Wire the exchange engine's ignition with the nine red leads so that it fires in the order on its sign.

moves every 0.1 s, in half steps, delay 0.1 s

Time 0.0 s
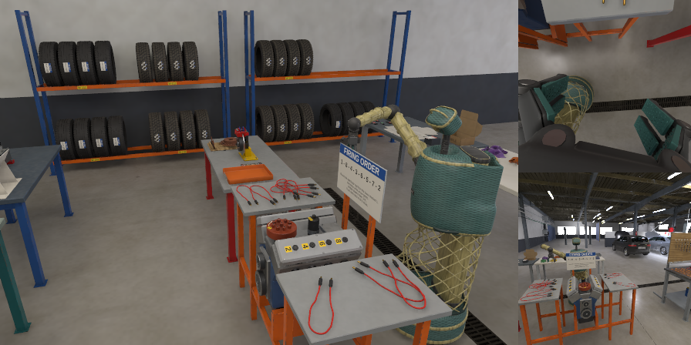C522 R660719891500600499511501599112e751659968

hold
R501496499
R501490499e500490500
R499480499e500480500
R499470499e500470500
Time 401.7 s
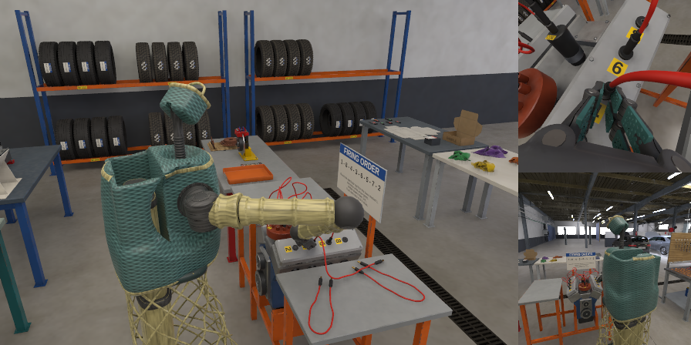C522 R562765672534569564543549424015e573653547

R494526525491520520500
R498528518500484500500
R501520510501476496500
R503508506
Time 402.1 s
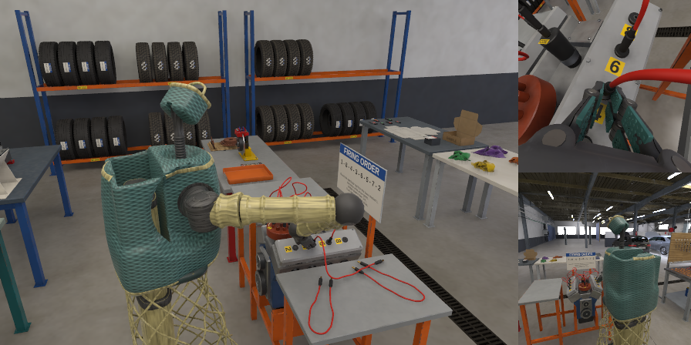C522 R561765672535570562538549422015e573652548

R503498503
R503494500
R501492501
R501492501500498500500
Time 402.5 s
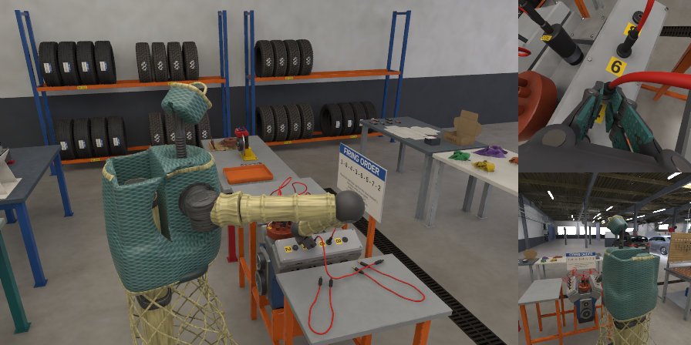C522 R562765672532572561539549422015e573649549

R501492499
R501494499
R501494499503500500513
hold
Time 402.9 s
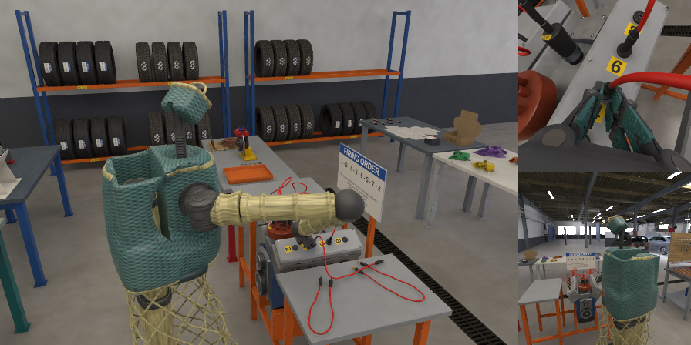C522 R562765672532572561539549422015e573648549

R501494499
hold
hold
R501494499
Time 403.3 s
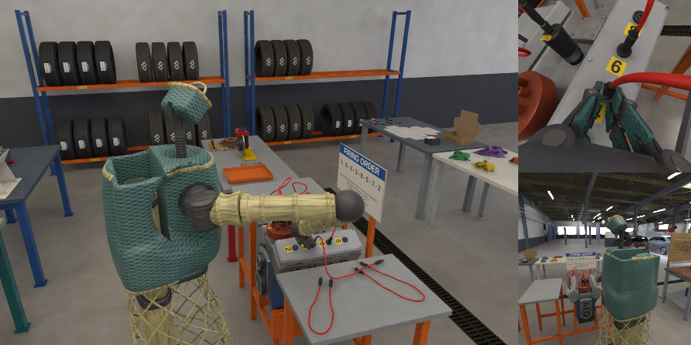C522 R562764672532572561539549422020e572649548

R499500499500498500500
R499502501
hold
hold
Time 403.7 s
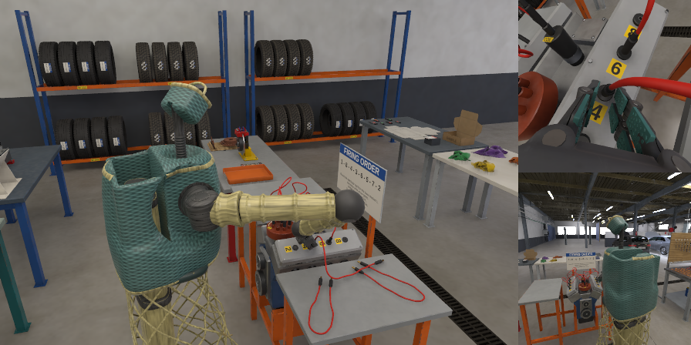C522 R562764672532572562539549422028e572648548

hold
R496492493
R492482483e495490477
R484462469e489476463
R477446453e484460446
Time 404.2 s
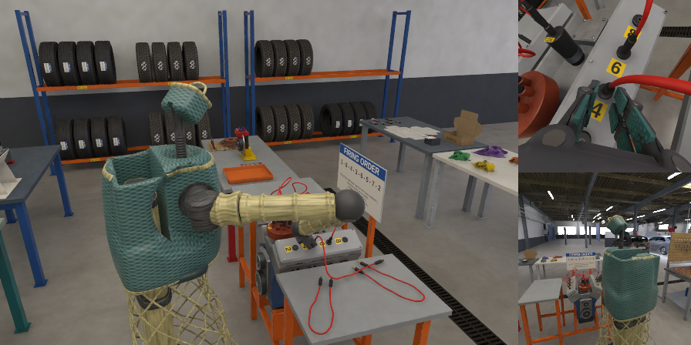C522 R561762670532572562539549423028e572647546

R470430440e477442433
R466420430e467434420
R463416427e460432413
R463414427e452434413
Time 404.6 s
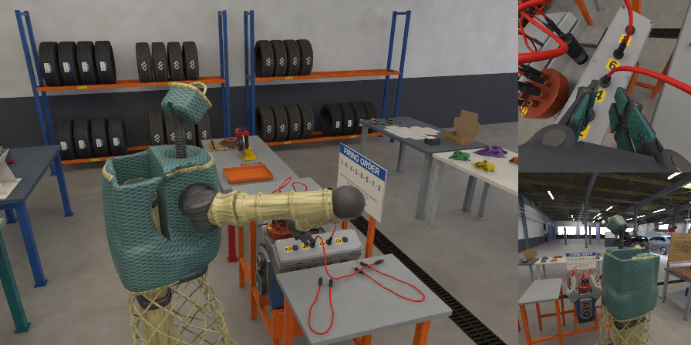C522 R554746656532572562539550423028e565632526

R473418432500504503500e448440411
R485428442501510504500e449452419
R505442459506516509500e457472430
R524456476510524513500
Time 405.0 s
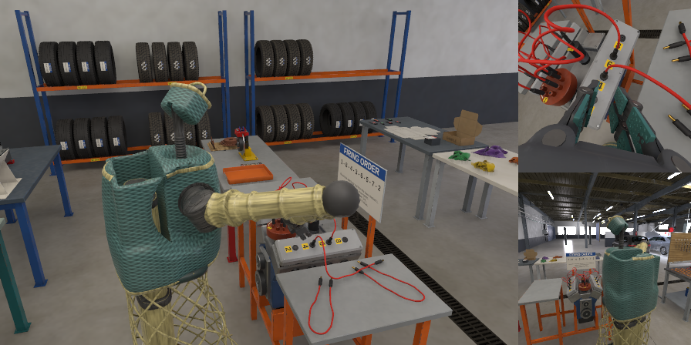C522 R549729643533571562535552422028e554623508

R547468491515532519500
R562476501518538521500
R569480505521540524500
R571480507522542523500
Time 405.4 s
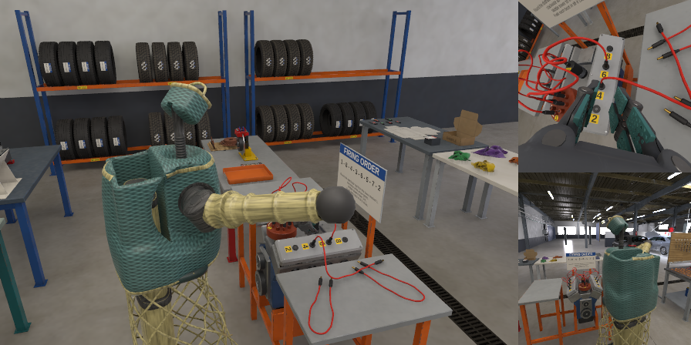C522 R559722641538569561507564424028e551626501

R568486507522542523500
R568492507525540523500
R568504507528540523500
R569512505528540523500e507560490
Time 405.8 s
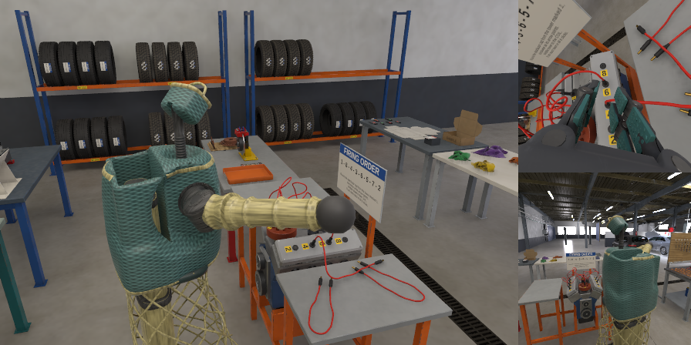C522 R572720642544566561477574436028e551631499

R569520505528540523500e510562496
R568524507528538523500e510562499
R566528508529538522500e511560503
R566530508529538522500
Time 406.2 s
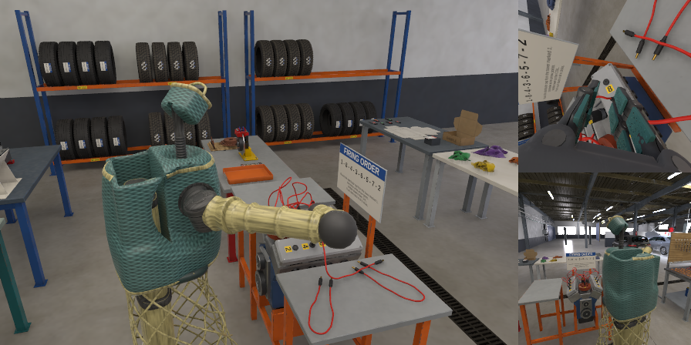C522 R588724643550563560448577463028e553643498

R566528508529538522500
R566528508532538522500
R566528508535538522500
R565528507534536520500
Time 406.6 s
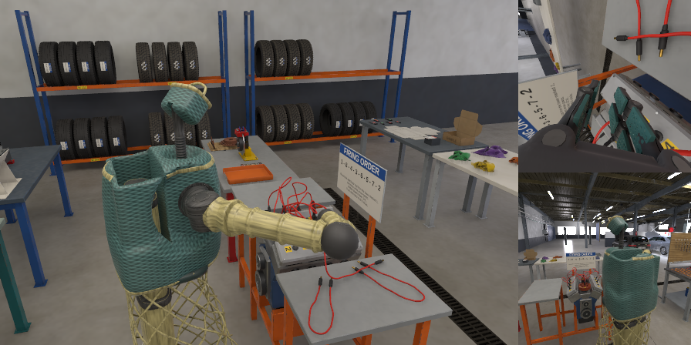C522 R603730644557559558429571498028e556655500

R565528507534534520500
R566528508534534520500
R564528508534534520500
R564526508536532520500
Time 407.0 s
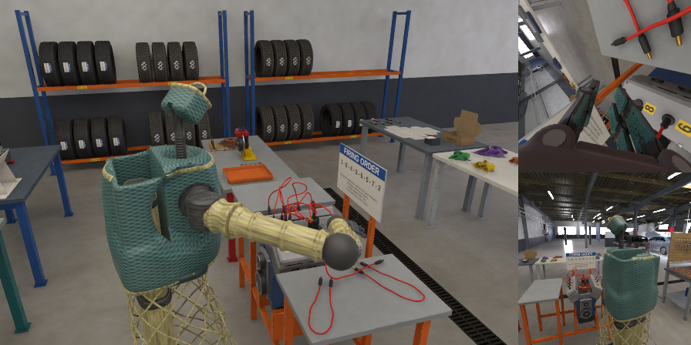C522 R619737645563553556423551538028e558668504

R564526508538532519500e503564517
R565528507538532519500e501568518
R559532507535530519500
R554536506532528516500
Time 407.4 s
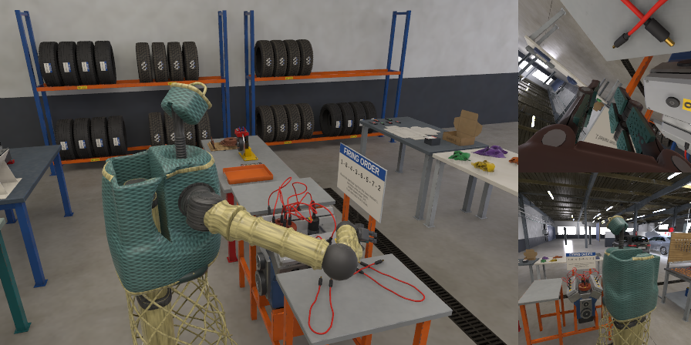C522 R634743646569549554430525567028e559681508

R540542506527522513500
R527548505524518510500
R513548504517514506500
R504546501510508504500
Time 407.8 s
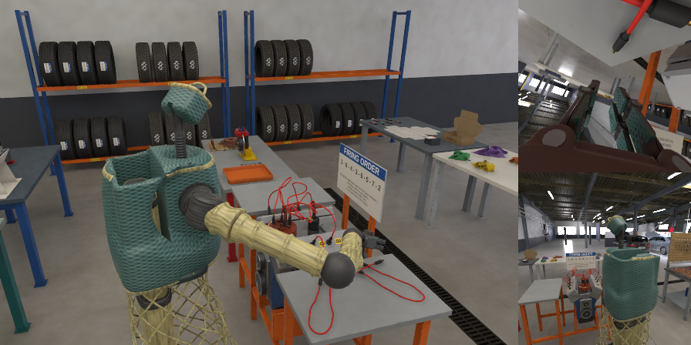C522 R641751647572546552439506579028e558690511

R500530503506504503500
R497516503
R497508503501502499500
hold
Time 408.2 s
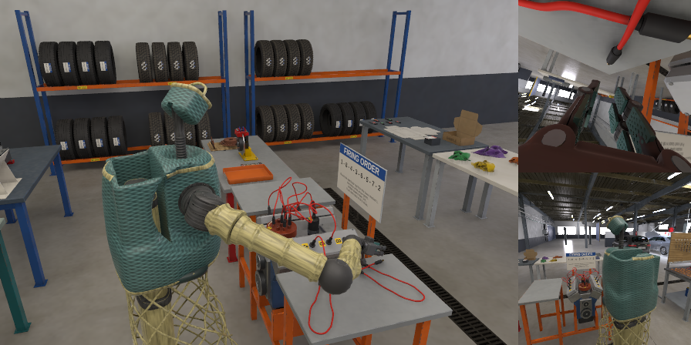C522 R642758647573545551442500582028e557696512

R499502501500500500500
hold
hold
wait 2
R500508500499500501500
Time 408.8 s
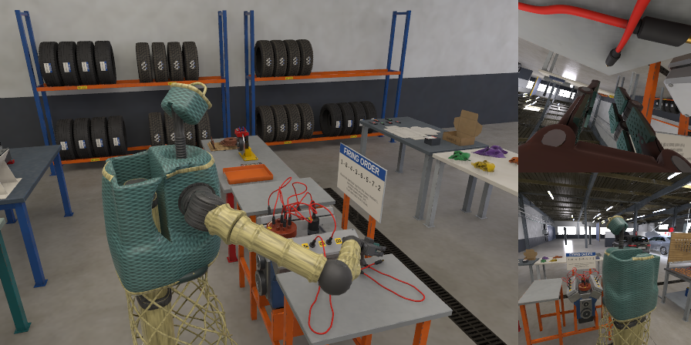C522 R642759647573545551443500582028e557697513

R500518500499502504500
R501534499496506507500
R501544496494506508500
R501544496496506507500
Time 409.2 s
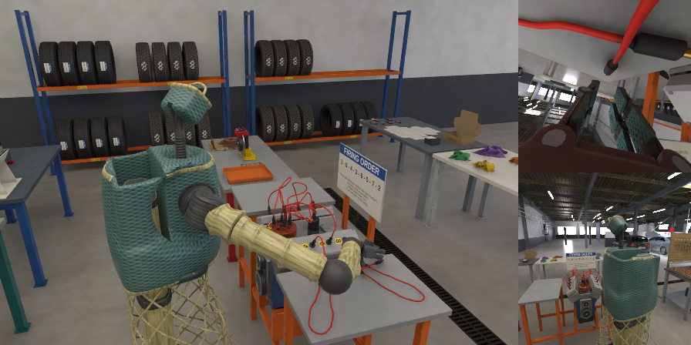C522 R642766647573549548445500584028e558698515

R500538497496504504500
R500522500
R500510500499500501500
hold
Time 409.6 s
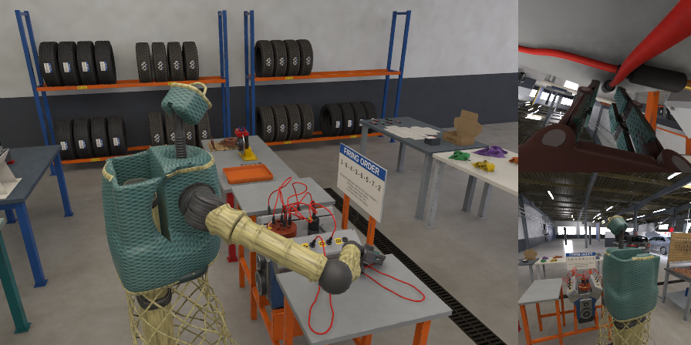C522 R643771646573551546446500584028e558699517

R499502501
hold
hold
R500498500
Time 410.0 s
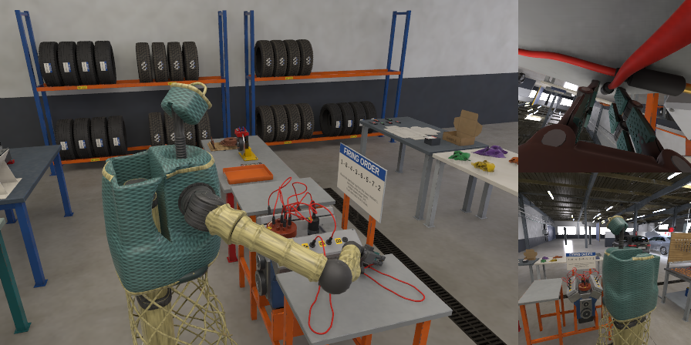C522 R643772646572552546446500584028e559699517

hold
R500498500500500500472
hold
hold
hold
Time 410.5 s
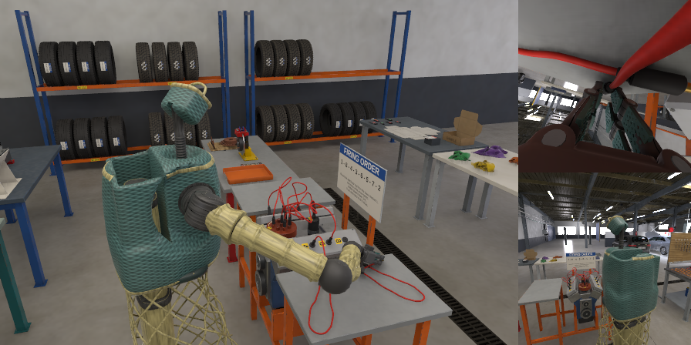C522 R643772646572552546446500584015e559699517

hold
hold
R499490501
R499478501499500499500e499494493
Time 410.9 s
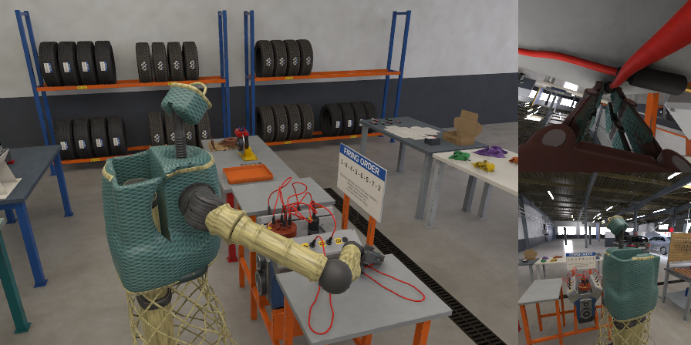C522 R643771646572552546446500584015e559699517

R494458503496498499500e503480492
R487440507490496498500e510462496
R480418514483494497500
R473400521479490495500
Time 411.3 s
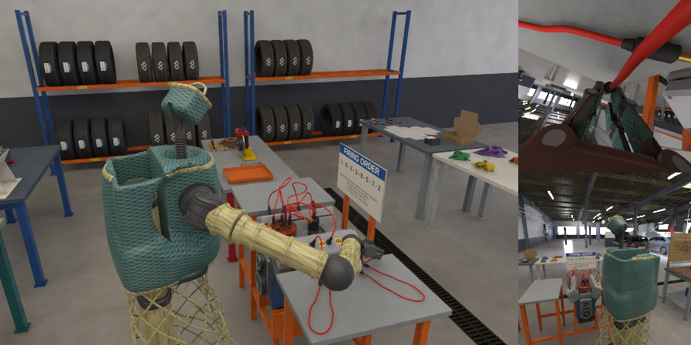C522 R641761647572553545445505583015e559695516

R464394526473488495500
R457394528468488495500
R454390530465486495500e521418524
R454388530465484495500e518420527
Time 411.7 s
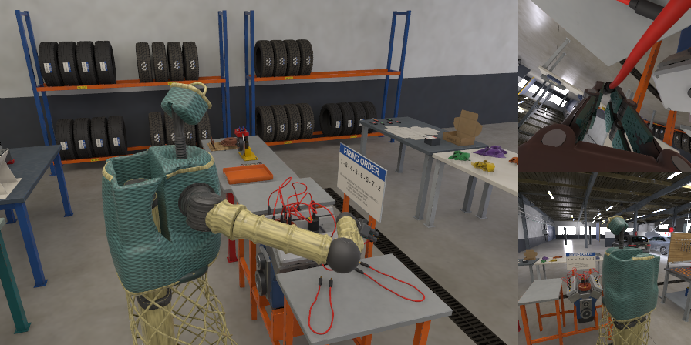C522 R632736653571560538438526574015e565674518

R453388532465484495500
R453388532465484495500
R454386533463484497500e513414543
R451388533465482498500e509416541
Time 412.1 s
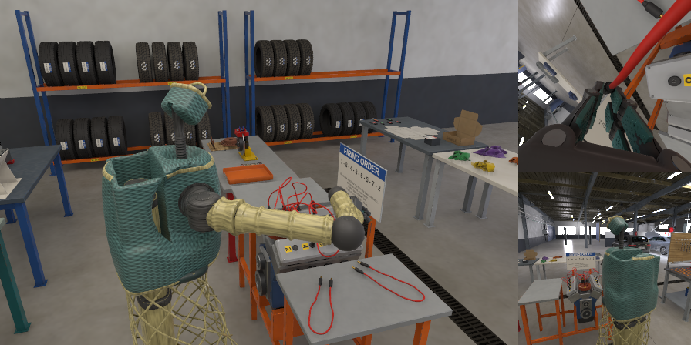C522 R624715659569565532432543559015e567660523

R446398536466482499500e508420548
R440412541466482499500e508424557
R429432550466482499500e507428568
R417452558465480501500e507436579
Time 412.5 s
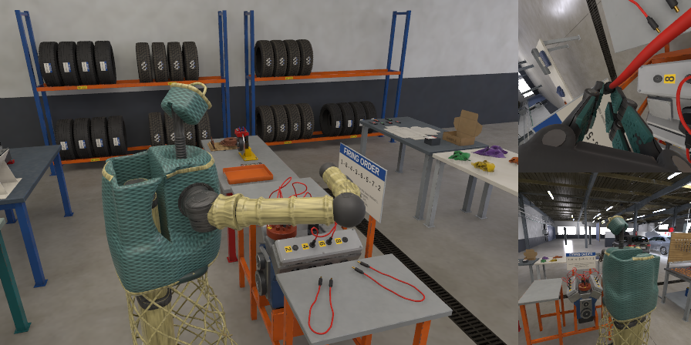C522 R612695666566571524426556537015e569644533

R407472565466480502500e509452586
R404486568469480502500
R400492569469480502500
R397492569469478502500
